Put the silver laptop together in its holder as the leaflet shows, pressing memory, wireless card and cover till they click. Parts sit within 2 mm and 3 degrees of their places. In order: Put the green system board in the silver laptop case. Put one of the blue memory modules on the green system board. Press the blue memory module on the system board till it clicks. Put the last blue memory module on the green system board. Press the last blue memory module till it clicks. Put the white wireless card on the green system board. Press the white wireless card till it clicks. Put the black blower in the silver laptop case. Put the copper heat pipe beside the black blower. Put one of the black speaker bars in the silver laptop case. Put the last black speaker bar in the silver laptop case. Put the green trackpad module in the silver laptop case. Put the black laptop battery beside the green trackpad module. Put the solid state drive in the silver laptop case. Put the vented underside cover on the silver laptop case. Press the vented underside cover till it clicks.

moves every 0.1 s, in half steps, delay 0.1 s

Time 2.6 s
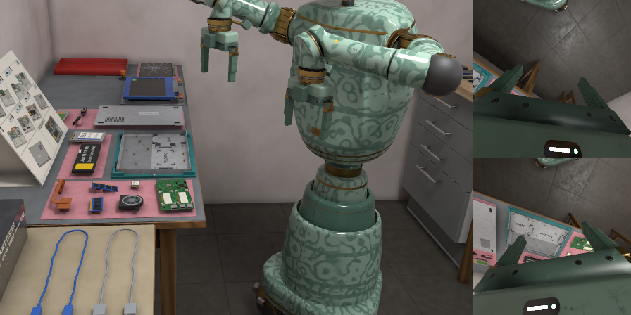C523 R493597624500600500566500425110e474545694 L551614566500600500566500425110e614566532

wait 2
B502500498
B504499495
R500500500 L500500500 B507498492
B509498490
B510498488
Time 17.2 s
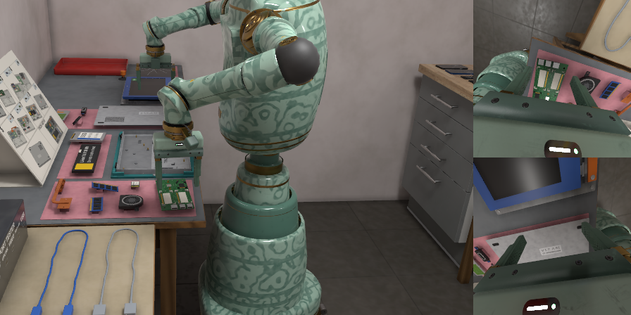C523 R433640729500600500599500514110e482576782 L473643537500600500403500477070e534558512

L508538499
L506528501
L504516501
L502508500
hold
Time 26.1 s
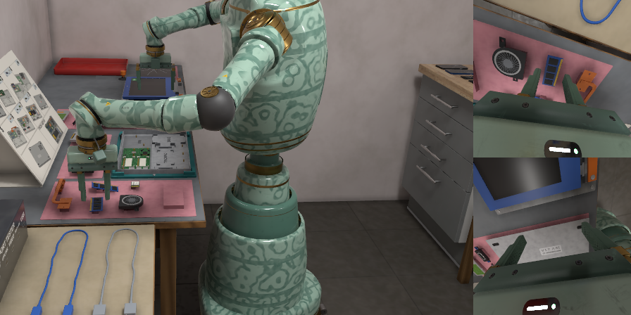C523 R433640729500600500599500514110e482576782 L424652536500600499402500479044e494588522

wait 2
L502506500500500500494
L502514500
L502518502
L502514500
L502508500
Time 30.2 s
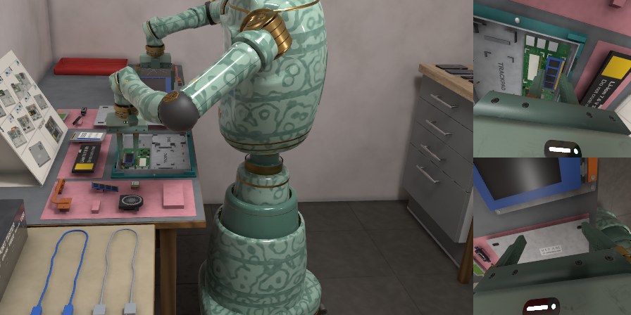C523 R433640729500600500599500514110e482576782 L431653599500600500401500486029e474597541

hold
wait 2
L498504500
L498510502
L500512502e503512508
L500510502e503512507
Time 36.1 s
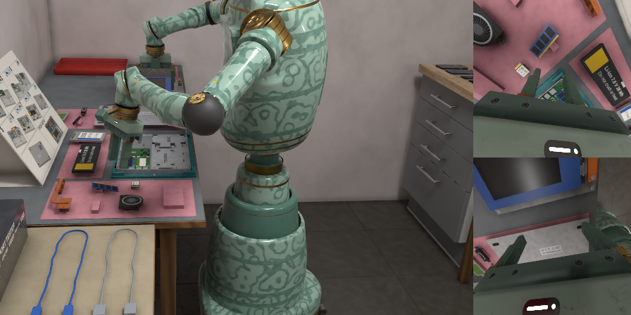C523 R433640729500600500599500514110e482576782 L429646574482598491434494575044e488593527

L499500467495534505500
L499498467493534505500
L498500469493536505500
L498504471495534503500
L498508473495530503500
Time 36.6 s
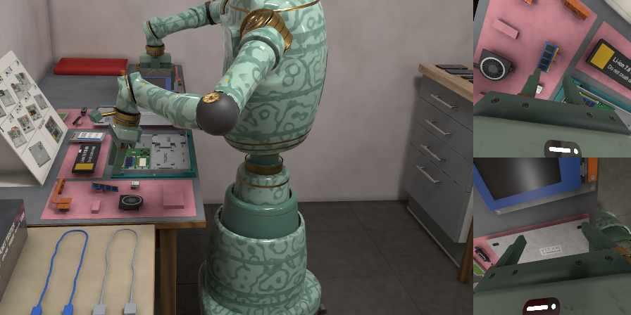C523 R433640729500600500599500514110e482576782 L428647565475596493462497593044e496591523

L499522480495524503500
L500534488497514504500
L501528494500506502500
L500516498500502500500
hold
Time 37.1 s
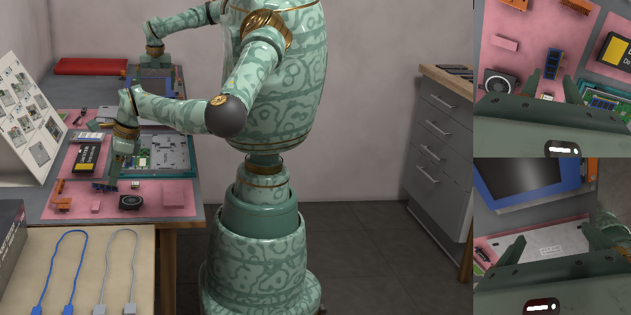C523 R433640729500600500599500514110e482576782 L428652561472596495477498597044e500592521

hold
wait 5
L500508498500500498494
L498516498501500496500
L496520497
L496516497500500498500
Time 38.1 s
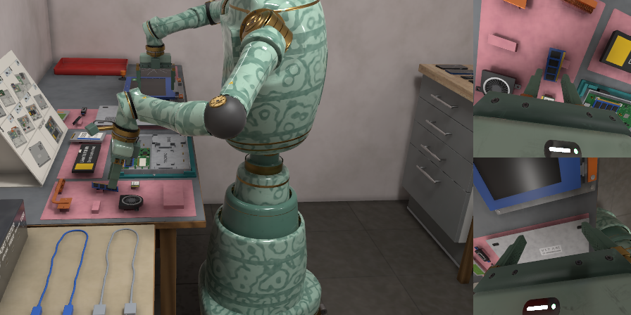C523 R433640729500600500599500514110e482576782 L427655561473596495477499597038e500593522

L498510500
hold
hold
L500498500500500500488
hold
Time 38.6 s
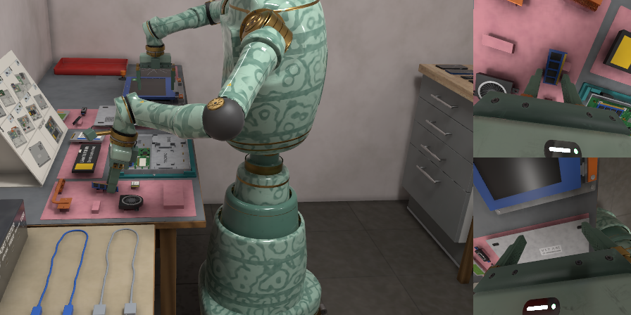C523 R433640729500600500599500514110e482576782 L427657561474597495477499597038e499594523

hold
hold
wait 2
L502484500500498500500
L502468502500496500500
L503452508502490500500
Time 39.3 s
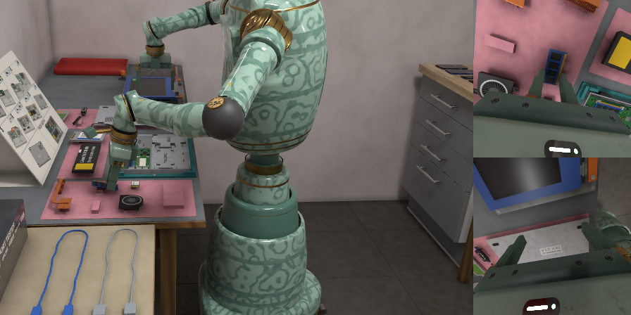C523 R433640729500600500599500514110e482576782 L427655561474597495476499597029e499593522

L506446517504482499500
L508462525505474497500
L511484534505468495500
L513496536505466495500
L513498536505464495500
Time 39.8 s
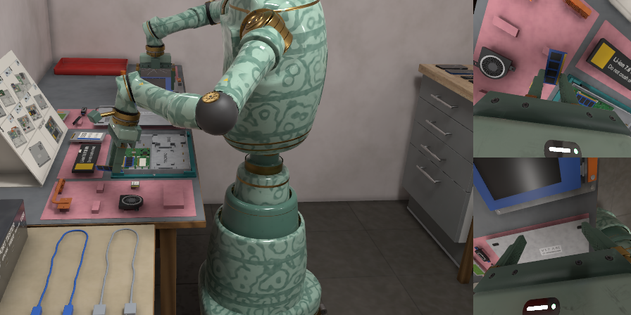C523 R433640729500600500599500514110e482576782 L429646568478597494455496589029e496591523

L513500536505464495500
L511500536505464497500
L513500536507466495500
L513500536507466495500
L513500536505464495500
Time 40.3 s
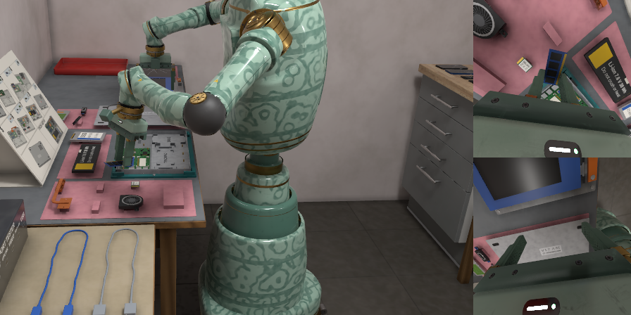C523 R433640729500600500599500514110e482576782 L432646577484599493428494570029e489593527

L513500536505464495500
L513498536505464497500
L513498538507466497500
L511498536507466495500
L513500536507464495500
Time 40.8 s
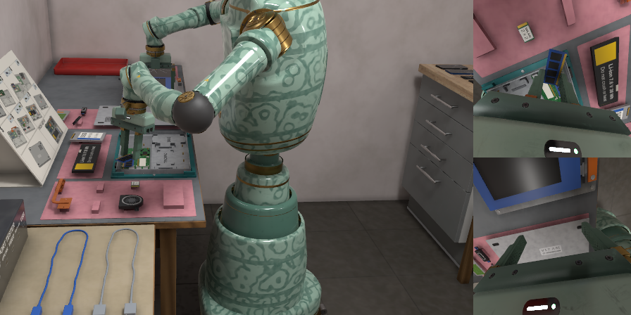C523 R433640729500600500599500514110e482576782 L435646587491599493409494542029e483594532

L513498538505464495500
L513498538505466495500
L511498538505466497500
L511500536507464497500
L513504534507466495500
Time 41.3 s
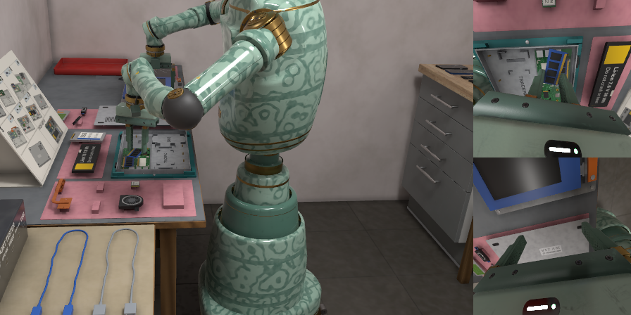C523 R433640729500600500599500514110e482576782 L438646598496600496401497510029e476594536

L512510532505470497500
L509522523502478498500e500522516
L506532515502486498500
L503528508
L502516502502498500500
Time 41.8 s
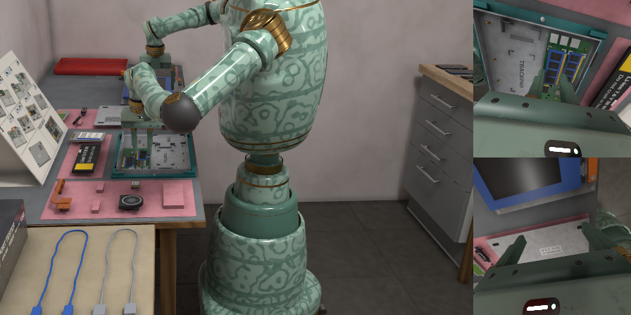C523 R433640729500600500599500514110e482576782 L440652604500600499401499488029e475598541

hold
hold
hold
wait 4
L500506500500500498500
L500512500
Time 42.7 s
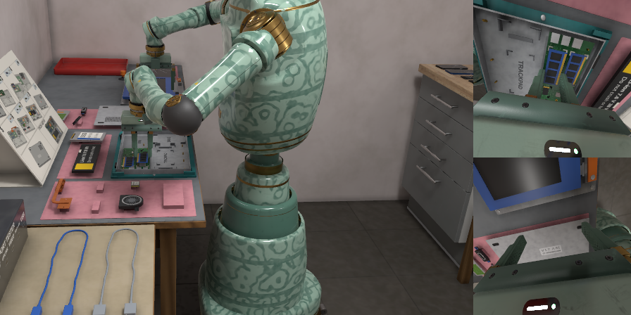C523 R433640729500600500599500514110e482576782 L440653604499600500401499488029e476599541

L502510502
L500506500
L500504500
hold
hold
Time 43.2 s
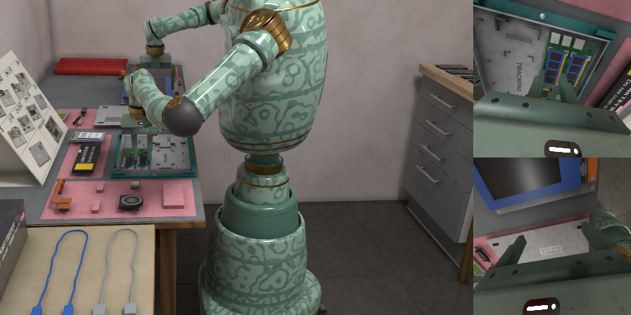C523 R433640729500600500599500514110e482576782 L440655604500600500401500487029e476600542

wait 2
L500500500502500498504
hold
L500500498500500500500
hold
L500498500
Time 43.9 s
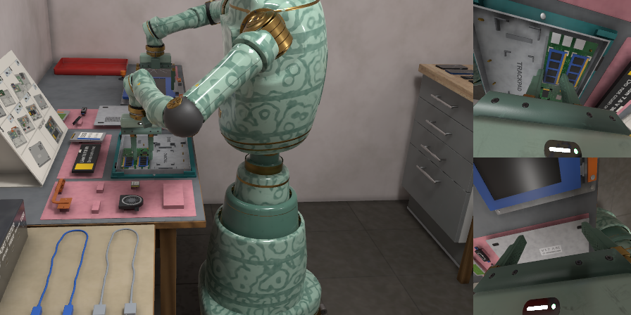C523 R433640729500600500599500514110e482576782 L440655604501600501401501488033e476600541

L500494500498498502500
L501492492
L503494480
L503498478
L504500488
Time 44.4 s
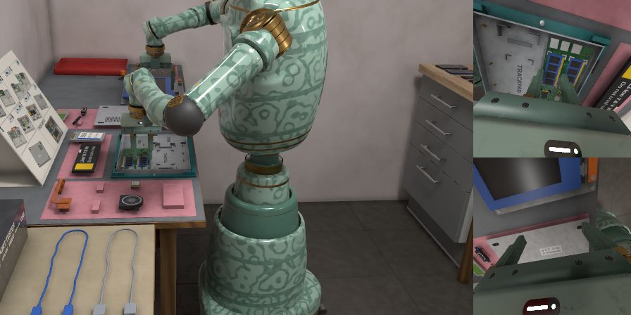C523 R433640729500600500599500514110e482576782 L441654601500600500401500487033e477599540

hold
hold
L500500500500500500473
hold
hold
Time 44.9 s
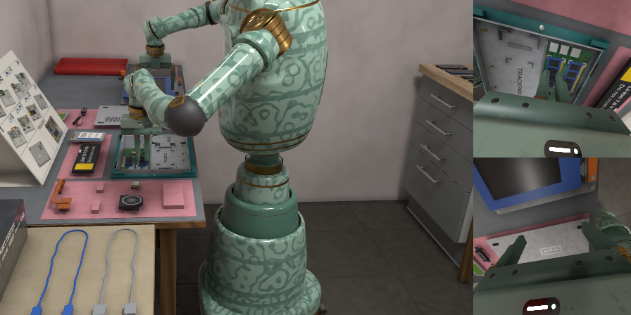C523 R433640729500600500599500514110e482576782 L441654601500600500401500487002e478599539

hold
L502502500
L500506500
L500510500
L502514500
L502520500
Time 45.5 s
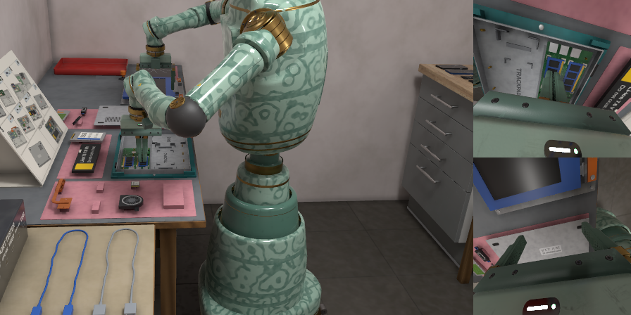C523 R433640729500600500599500514110e482576782 L441655601499600500401499487002e478600539

L502524500
L502528500
hold
hold
hold
L502512498
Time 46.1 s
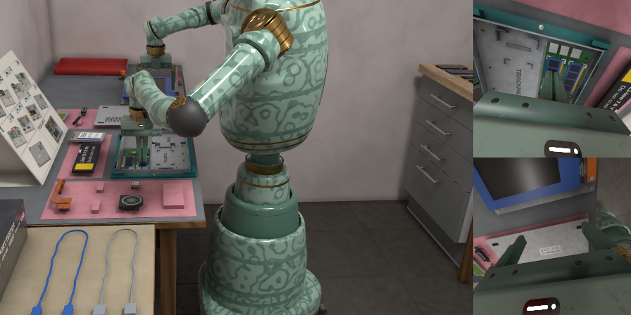C523 R434640729500600500599500514110e482576782 L441655601499600499401499487002e478600539

L501498496
L500472484
L503446466500500500533
L504452440
L502474417
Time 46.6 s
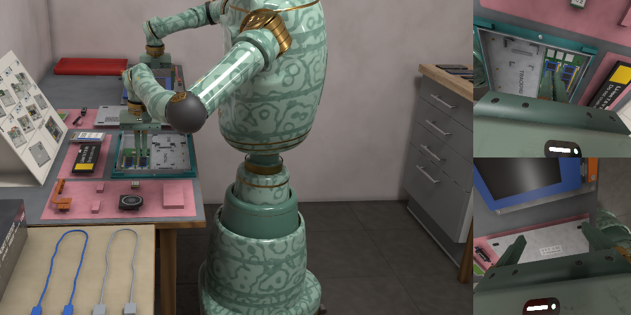C523 R433640729500600500599500514110e482576782 L441648595500600500401499487020e478596536

L503490406
L504498404
L504506414
L505514426
L503522448
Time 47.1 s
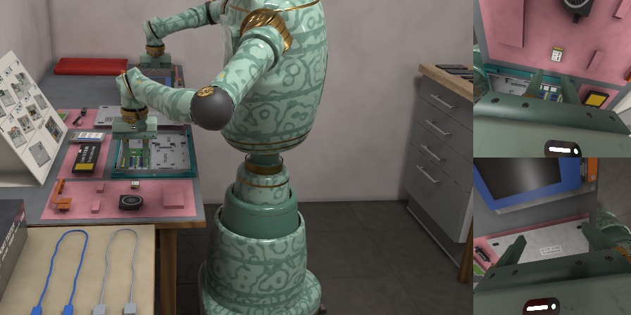C523 R433640729500600500599500514110e482576782 L442647571500600500401500487035e493588523

L500526470
L500520488
L501512496
hold
hold
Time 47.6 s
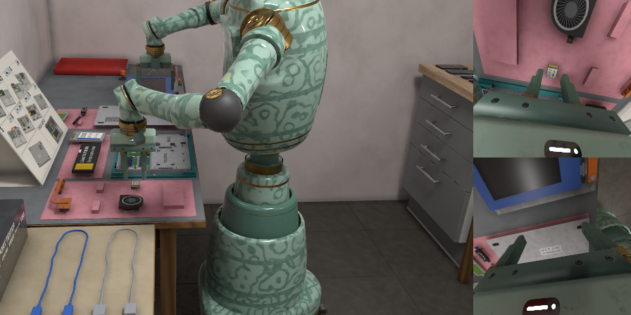C523 R433640729500600500599500514110e482576782 L442652565500600500401500487035e498588521

hold
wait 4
L502508500500500502495
L502516500
L502518500
L502516500
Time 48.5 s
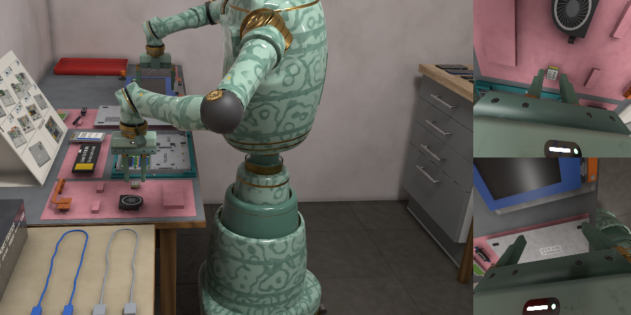C523 R433640729500600500599500514110e482576782 L442654565499600499401499487030e498589521

L502510500
hold
hold
L500500500500498500488
hold
L500498500500500500500
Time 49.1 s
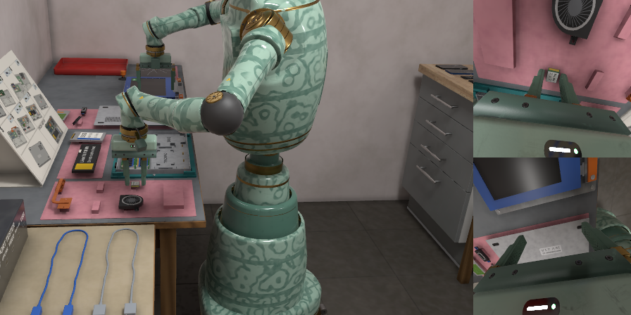C523 R433640729500600500599500514110e482576782 L442656565499600499401499486028e498590521

hold
hold
hold
L500486502
L501470508
L500456526
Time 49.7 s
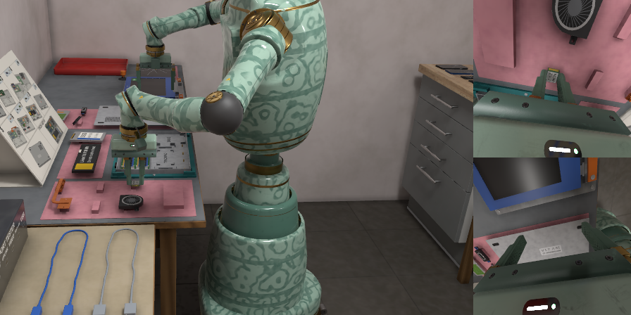C523 R433640729500600500599500514110e482576782 L442654566499600499401499486021e498589521

L499452548
L495466574
L495486592e442524540
L496498600
L497500603
